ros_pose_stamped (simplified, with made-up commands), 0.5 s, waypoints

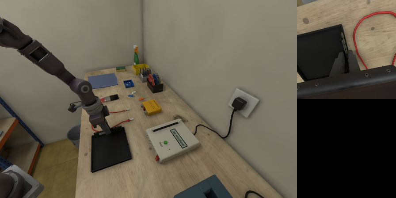R 454 -93 32, 11 -10 -99, 73 69 1, 13. Camera 190 -425 501, 74 32 -60, 40 -92 0
pose: {position: {x: 0.4536, y: -0.0928, z: 0.0315}, orientation: {x: 0.396, y: 0.915, z: -0.027, w: 0.070}}
gripper: {position: 0.0130}

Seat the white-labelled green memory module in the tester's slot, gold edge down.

pose: {position: {x: 0.4529, y: -0.0939, z: 0.0317}, orientation: {x: 0.397, y: 0.915, z: -0.029, w: 0.070}}
gripper: {position: 0.0000}
